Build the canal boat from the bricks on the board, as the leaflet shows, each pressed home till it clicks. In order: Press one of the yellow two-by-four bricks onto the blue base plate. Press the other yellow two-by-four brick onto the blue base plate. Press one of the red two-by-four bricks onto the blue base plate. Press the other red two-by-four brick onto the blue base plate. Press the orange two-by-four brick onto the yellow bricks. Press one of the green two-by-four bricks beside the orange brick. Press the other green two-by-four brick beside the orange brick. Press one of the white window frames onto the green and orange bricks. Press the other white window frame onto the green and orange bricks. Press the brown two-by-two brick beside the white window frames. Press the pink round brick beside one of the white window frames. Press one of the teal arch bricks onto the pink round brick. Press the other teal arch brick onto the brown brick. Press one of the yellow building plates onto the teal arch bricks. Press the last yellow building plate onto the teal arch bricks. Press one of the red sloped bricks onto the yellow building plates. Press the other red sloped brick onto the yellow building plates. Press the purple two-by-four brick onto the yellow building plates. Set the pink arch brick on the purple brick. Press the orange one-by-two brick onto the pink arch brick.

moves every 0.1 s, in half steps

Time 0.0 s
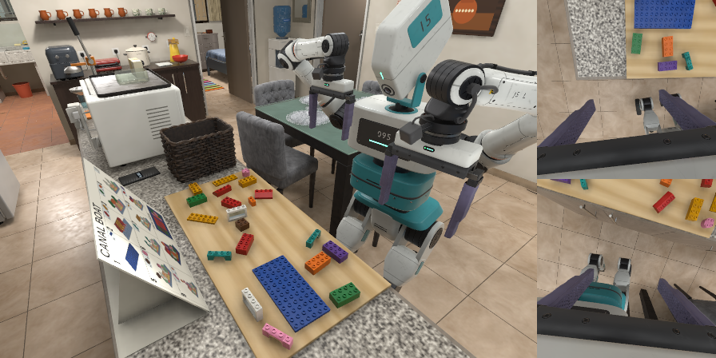C532 R548594477500600500436500577128e521543546 L573596367500600500436500577128e644546385

hold
R500496500 L500496500
R500484500e500484500 L500484500e500484500
R500468500e500466500 L500468500e500466500
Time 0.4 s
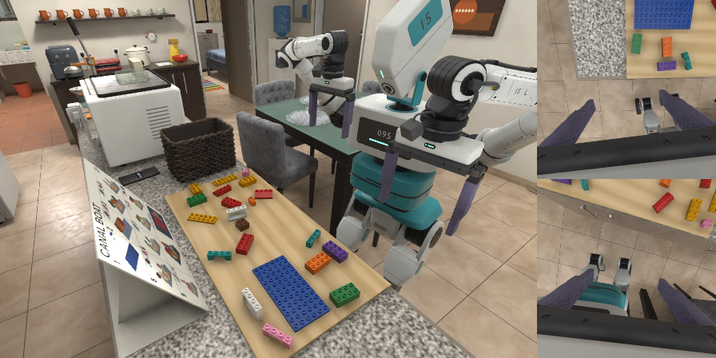C532 R548591477500600500436500577128e522542546 L573593367500600500436500577128e644545385

R500456500e500456500 L500454500e500456500
R500448500e501456498 L500446500e496456502
R500452500e501458498 L500452500e497458501
R500458500e500458500 L500458500e500458500
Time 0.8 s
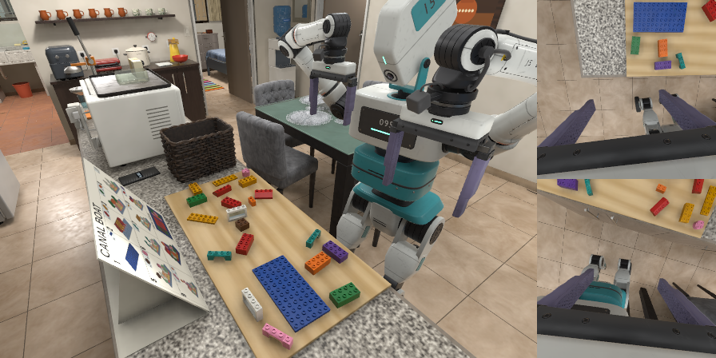C532 R548581477500600500436500577128e522532545 L573582367500600500436500577128e643535386

R500458500e500458500 L500460500e500458500
R500460500e500458500 L500460500e500458500
R500460500e500458500 L500460500e500458500
R500460500e500458500 L500460500e500458500
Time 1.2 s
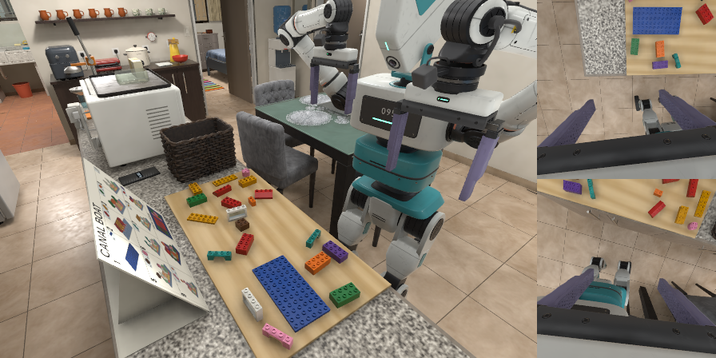C532 R548573477500600500436500577128e522523545 L573574367500600500436500577128e643526386

R500468500e499462502 L500470500e504462498
R500486500e497476501 L500484500e504476498
hold
R500500500
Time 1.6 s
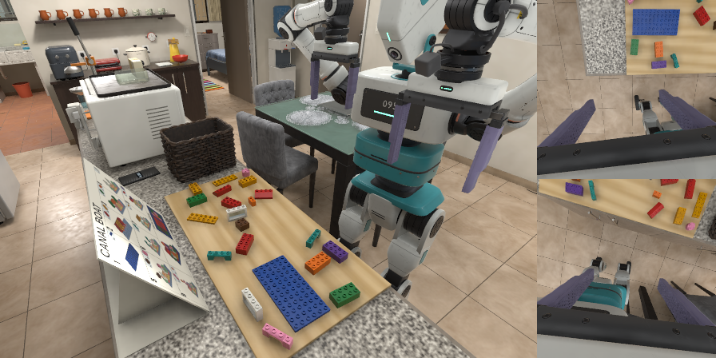C532 R548569477500600500436500577128e521518545 L573570367500600500436500577128e644520385

hold
hold
hold
B500500496
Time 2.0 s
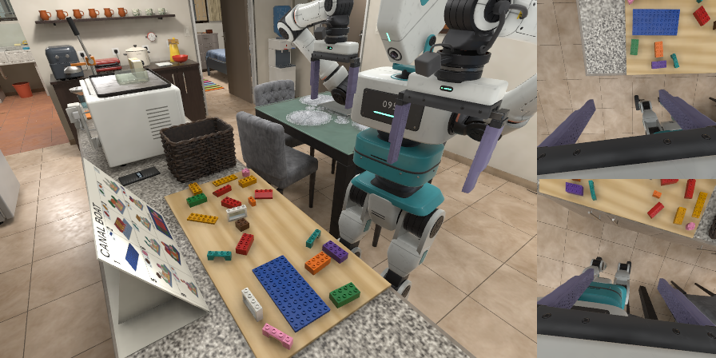C532 R548569477500600500436500577128e521518546 L573570367500600500436500577128e644521385

L500500500 B500500488
B500500476
L497500501 B500500465
B500500455
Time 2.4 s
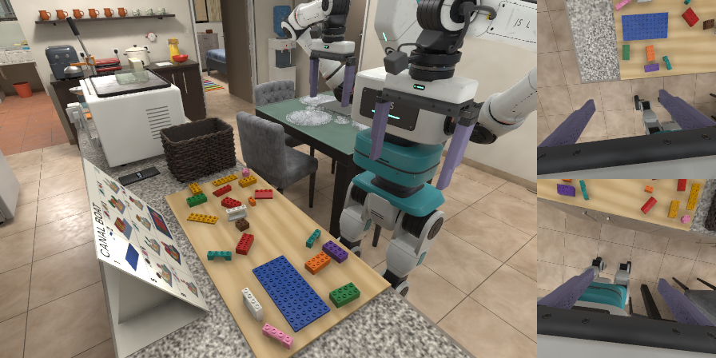C532 R547569483500600500443500582128e525518552 L562570371500600500443500582128e636521384

R499500502 B500500446
L499500502 B500500438
B500500432
B500500427
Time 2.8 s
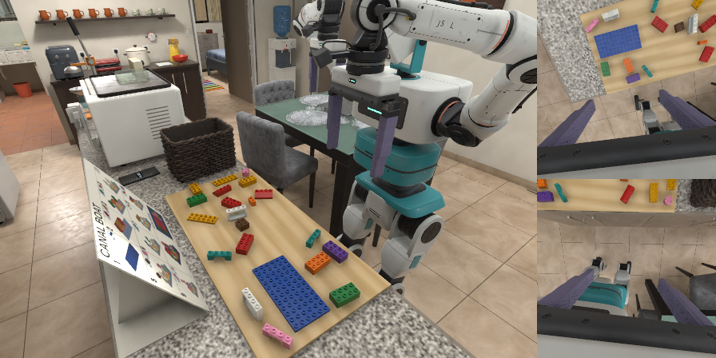C532 R546569498500600500460500592128e537518569 L539570386500600500460500592128e615521383

L499498502 B500500424
B500500422
B500500423
L500500500 B500500425
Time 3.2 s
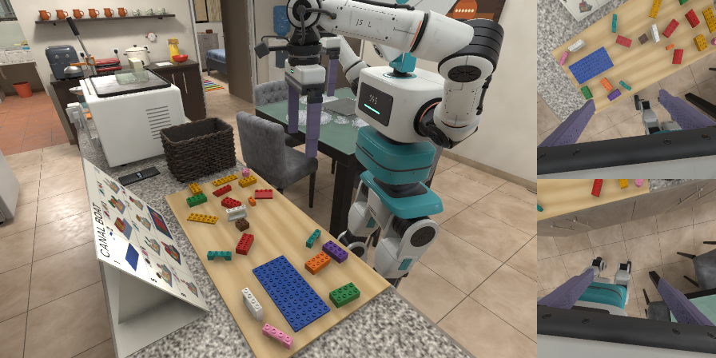C532 R548569516500600500483500598128e557518587 L516570408500600500482500598128e589520388

B500500429
B500500435
B500500442
B500500450
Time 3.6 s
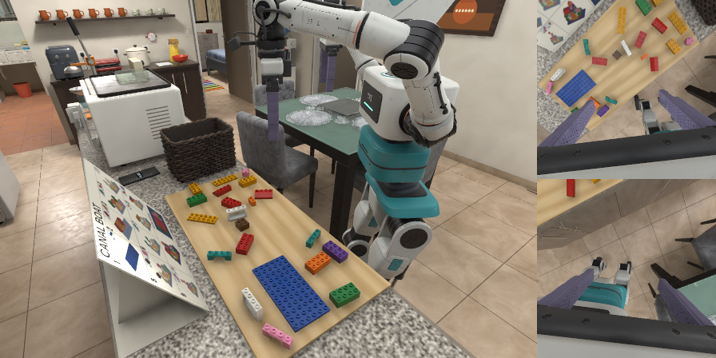C532 R554569530500600500502500600128e576518598 L501570430500600500502500600128e568520397

L500500498 B500500459
L502500498 B500500469
B500500481
L501500498 B501500492
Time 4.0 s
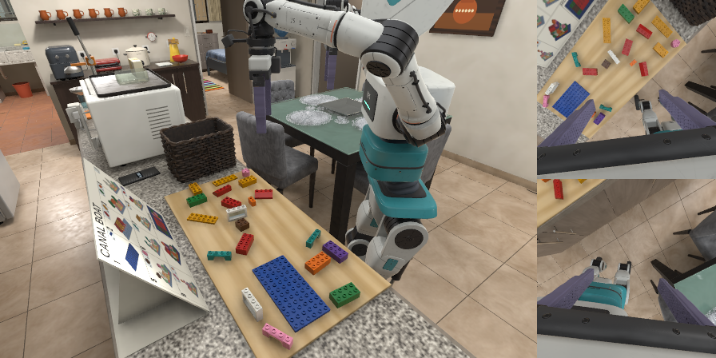C532 R557569535500600500510500599128e587518602 L496570440500600500510500600128e559520403

R499500498 L499500496 B508500499
B522500503
B537500504
B548500504
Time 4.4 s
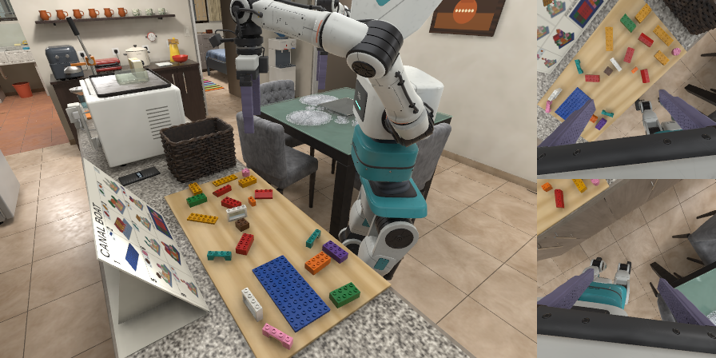C532 R545569536500600500509500600128e578518603 L485570440500600500509500600128e551521403

B552500504
B549500505
B539500504
B524500502
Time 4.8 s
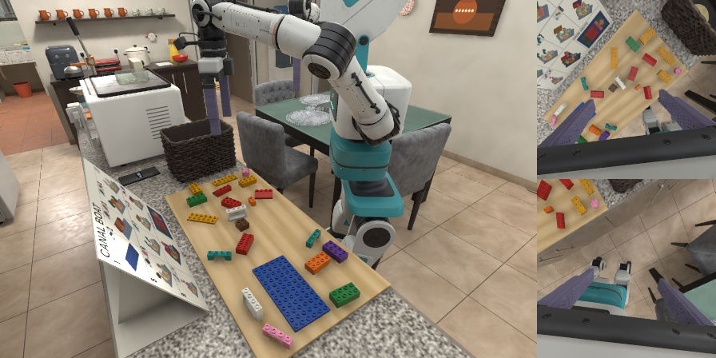C532 R524569537500600500508500600128e555518604 L465570440500600500508500600128e531521404

hold
L508496500
hold
hold
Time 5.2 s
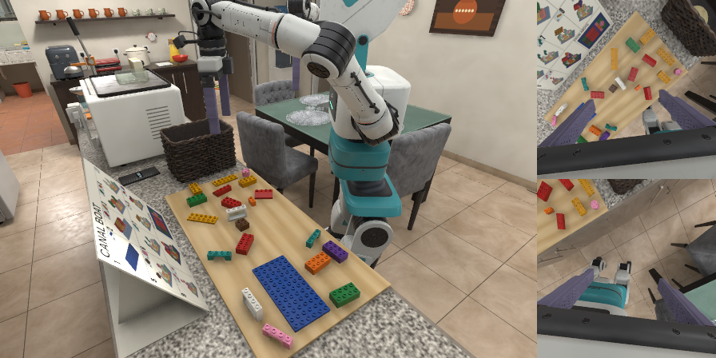C532 R525569537500600500508500600128e553518604 L466570440500600500508500600128e529521404

hold
hold
hold
hold
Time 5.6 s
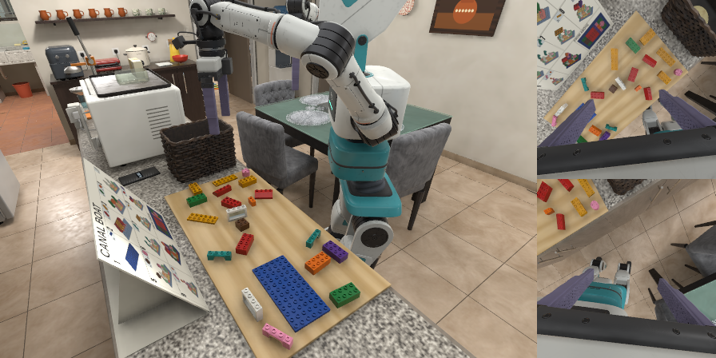C532 R525569537500600500508500600128e553518604 L466570440500600500508500600128e529521404

hold
L485520512500512500460
L468540527500524500460
L452558539500534500460
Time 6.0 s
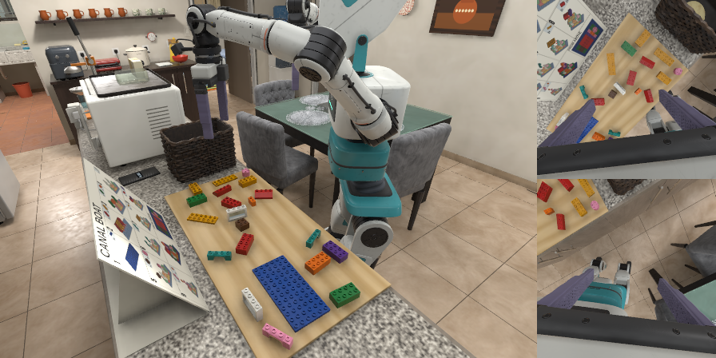C532 R525569537500600500508500600128e553518604 L461576444500600500520500598116e526522406

L444570548500540500500
L441578551500542500460e448532545
L442578548501542502460
L444580546501542502460
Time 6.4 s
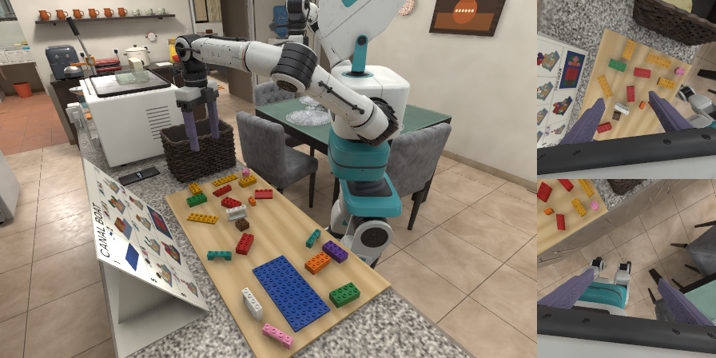C532 R525569537500600500508500600128e553518604 L450590454501600500546500589088e514530415

L446582545501540502460
L447584543501538502500
L449584542501536502500e462550551
L452588539501534502463e464554553
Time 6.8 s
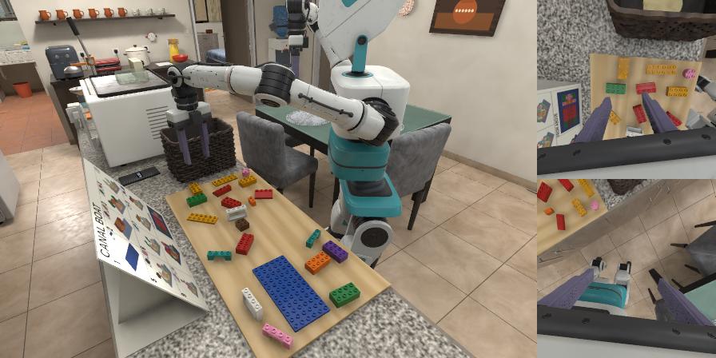C532 R525569537500600500508500600128e553518604 L439609463501600500570500571061e504542426

L458592536501532502500e467560550
L462596530501528502500e473564546
L467596525501522502500
L479582516501514502500
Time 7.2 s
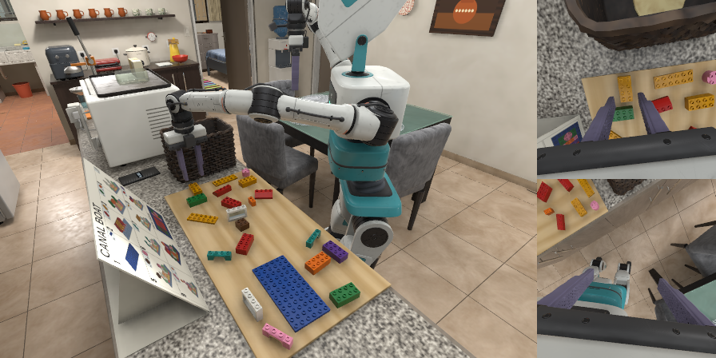C532 R525569537500600500508500600128e553518604 L430632471501600500584499554046e497556437

L489562507501508502500
L495532503
hold
hold
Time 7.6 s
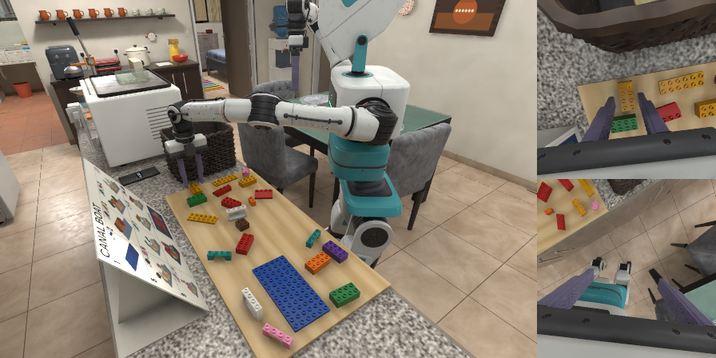C532 R525569537500600500508500600128e553518604 L429638471500600500586500551046e496562439

hold
L500518500
L500534500500498500500
L500532500
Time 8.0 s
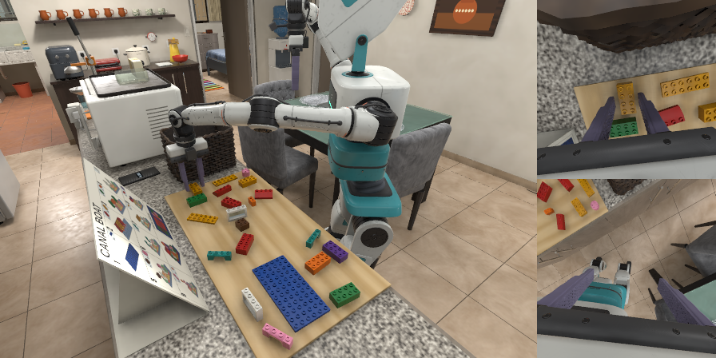C532 R525569537500600500508500600128e553518604 L429642472500600500585500552046e496563439

L500518500
L500508500
L500502500
hold
hold
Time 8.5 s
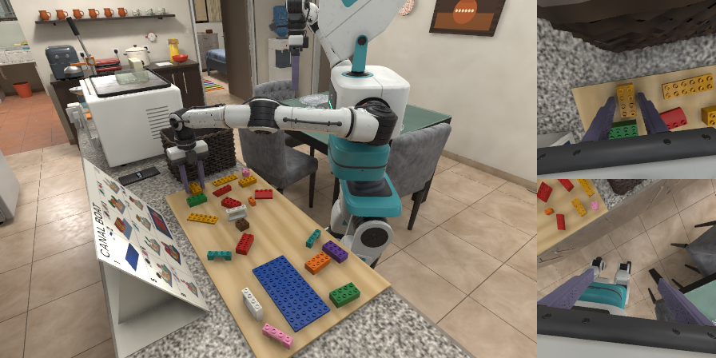C532 R525569537500600500508500600128e553518604 L429644472500600500585500552046e496565439

L500500500500500500460
L500500500500500500460
L500500500500500500460
L500500500500500500460
hold
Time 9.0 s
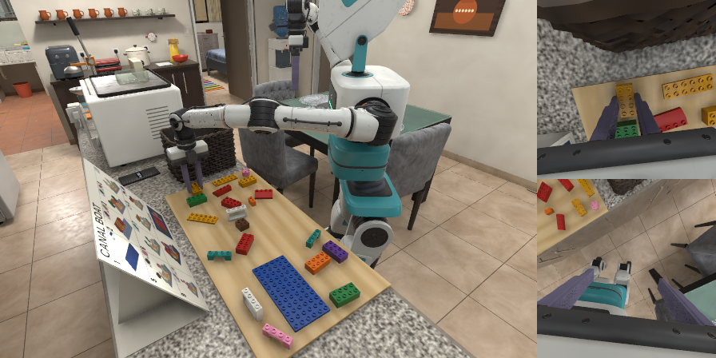C532 R525569537500600500508500600128e553518604 L429644472500600500585500552030e496565439

hold
L500494500
L501472498
L506448490498496501500e507460488
L527448462498484501500
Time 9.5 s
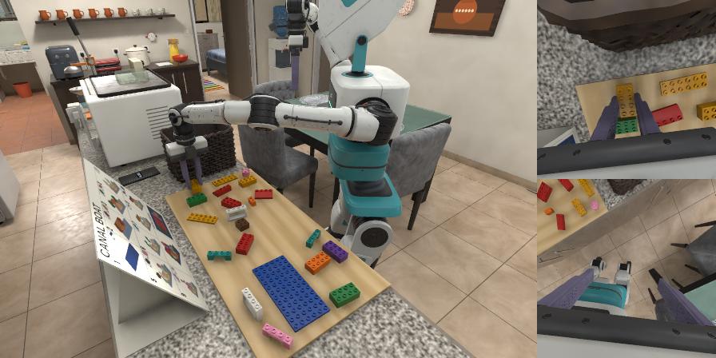C532 R524569537500600500508500600128e553518604 L430639471500600500585501553030e497561437

L551462433500472500500e524446395
L565476415502464499500
L568484410501462498500
L569492410501460498500e550486390
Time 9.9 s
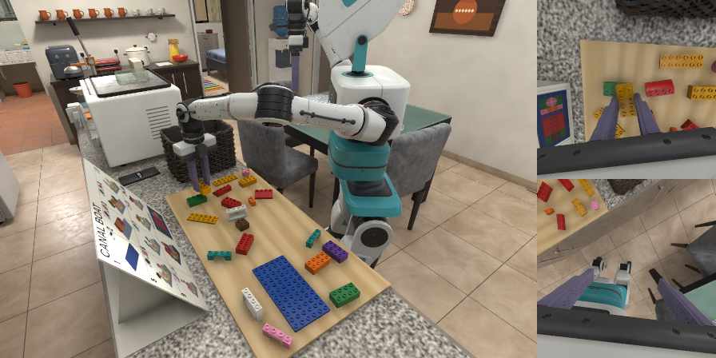C532 R525569537500600500508500600128e553518604 L442632454499600500569501572030e504550413

L569494410499460498500e555498395
L569496408499460498500e560498406
L569498408499462498500e565510409
L569498410499462498500e570520413
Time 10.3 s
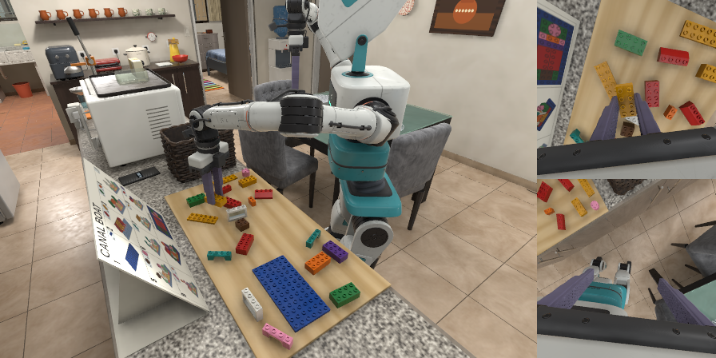C532 R525569537500600500508500600128e553518604 L457631434499600500545501589030e518550390

L569500410499460498500e576530418
L569502408499460498500e580536426
L567502408499462498500
L567502408499462498500
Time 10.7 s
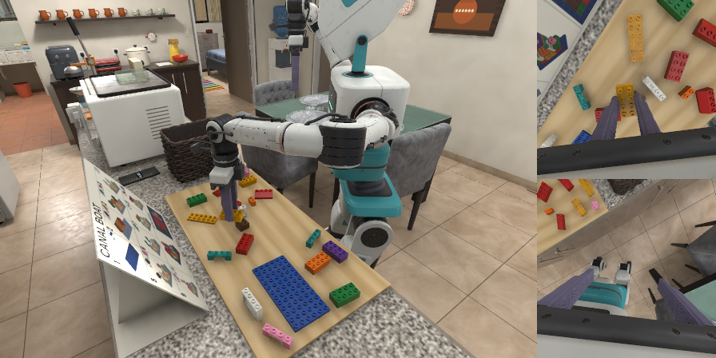C532 R525569537500600500508500600128e553518604 L472631414499600500516500599030e536558373

L569504408499460498500
L569506408499460498500
L567506408499462498500
L568506410498462499500
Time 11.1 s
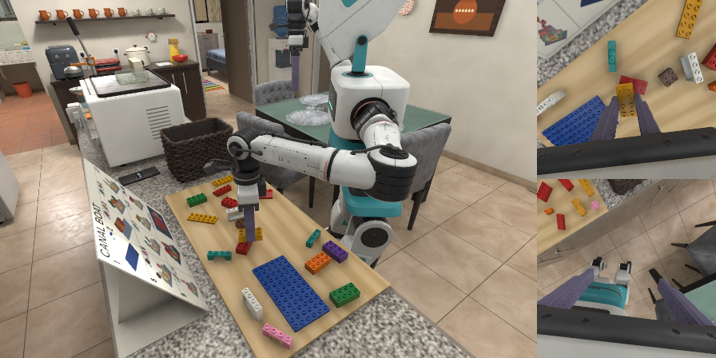C532 R525569537500600500508500600128e553518604 L485632396499600501490499599030e556569364

L568508410498462499500
L567510408499462498500
L566512411499462498500
L555516426498468499500
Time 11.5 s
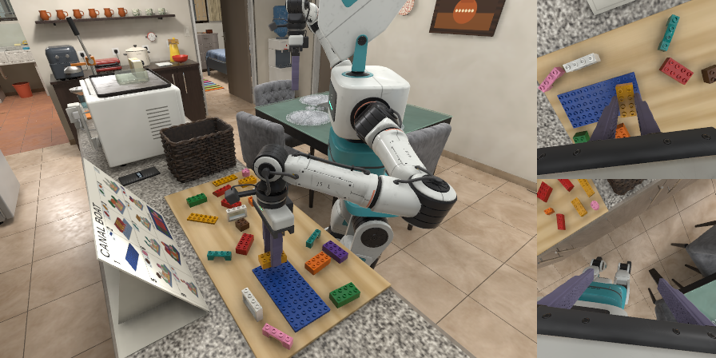C532 R525569537500600500508500600128e553518604 L502635375499600501458499591030e575583362

L541518444498478499500
L521512468499488498500
hold
L499500498
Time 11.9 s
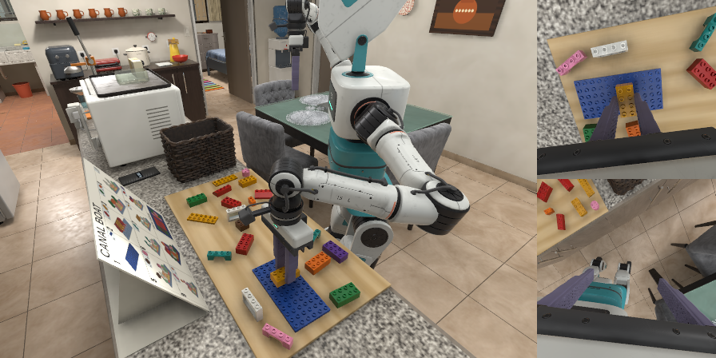C532 R525569537500600500508500600128e553518604 L507637367500600500449500586030e580586363

hold
hold
L499508502
L499518502
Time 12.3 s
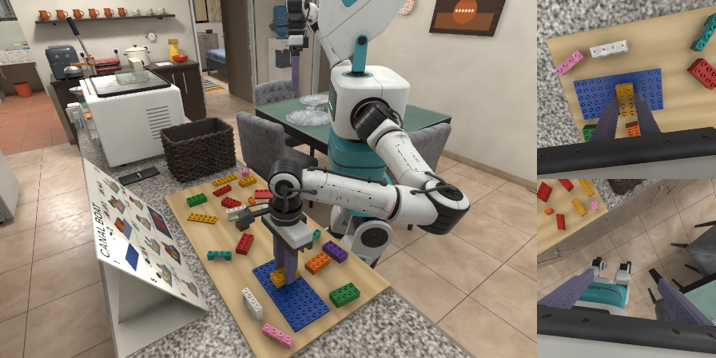C532 R525569537500600500508500600128e553518604 L507638367500600500449500586030e580586363

L499520502
L500516500
L500512500
L500510500500498500500
